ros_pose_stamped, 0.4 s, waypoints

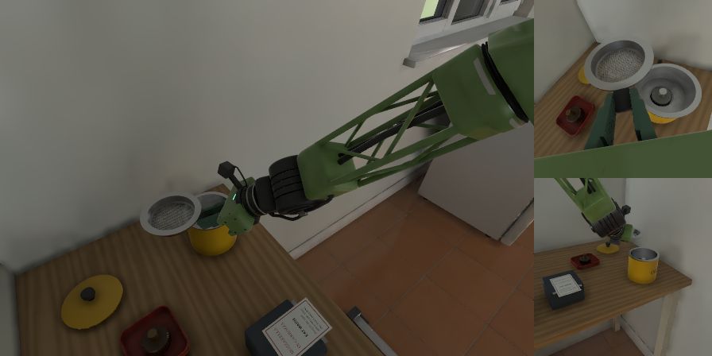R 1050 -24 177, 79 18 -58, 22 -98 0, 23. Base. Camera 746 299 660, 32 -69 -65, -90 -43 1
pose: {position: {x: 1.0503, y: -0.0238, z: 0.1770}, orientation: {x: -0.884, y: -0.097, z: -0.455, w: 0.051}}
gripper: {position: 0.0228}
base: {forward: 0.0000, left: 0.0000, turn_left: 0.000}

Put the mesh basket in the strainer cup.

pose: {position: {x: 1.0287, y: -0.0855, z: 0.1711}, orientation: {x: -0.888, y: -0.032, z: -0.459, w: 0.015}}
gripper: {position: 0.0122}
base: {forward: 0.0001, left: -0.0001, turn_left: 0.000}
